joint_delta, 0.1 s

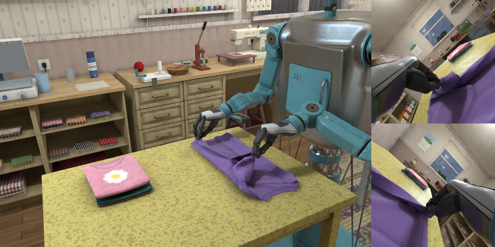R joints -4 25 -23 122 -29 -42 50, 475 -196 44, 57 1 -82, 82 2 57, 0, tips 14 40 124, 22 50 126, 4 50 125. L joints 20 30 -69 132 -47 -84 71, 405 92 86, 58 1 -82, -82 -2 -58, 0, tips 14 -42 124, 23 -51 126, 6 -46 123. Torso joints 299. Base. Camera 921 783 547, -34 -86 -38, -92 39 -5

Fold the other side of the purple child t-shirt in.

R469476517484436559529500t505530486i497481490m501491495 L471510475472425525551500t505471486i495522489m500504497
